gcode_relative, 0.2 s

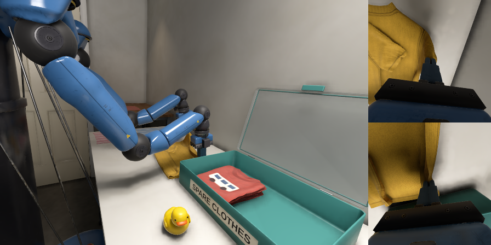R 601 -82 821, 10 1 -99, 99 7 10, 3. L 648 192 883, 23 0 -97, 97 -2 23, 2. Base. Camera 194 -736 1169, 41 88 -22, 91 -41 6

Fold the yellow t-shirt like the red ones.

T1 G91 G1 X-6.1 Y-0.1 Z3.8 A0.3 B-3.8 C0.0 S0.0
T2 G91 G1 X-20.1 Y-0.2 Z11.1 A-0.2 B-5.1 C0.0 S5.3
